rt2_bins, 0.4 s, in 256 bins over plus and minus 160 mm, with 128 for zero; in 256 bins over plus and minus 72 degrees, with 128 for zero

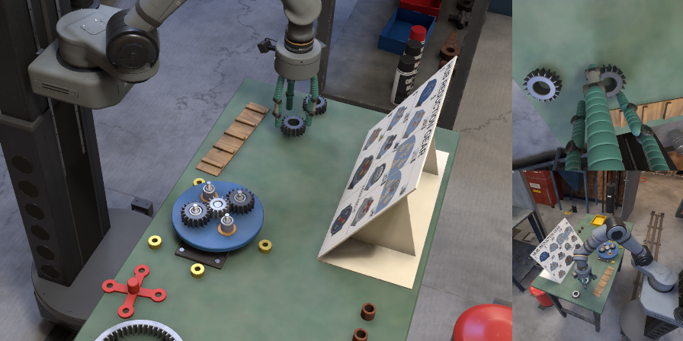R 517 109 39, 0 0 -100, 45 -89 0, 66. Base. Camera 854 -1175 1135, -22 68 -70, 94 34 3

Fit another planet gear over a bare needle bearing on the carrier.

0 112 79 156 128 128 137 138 128 128 128
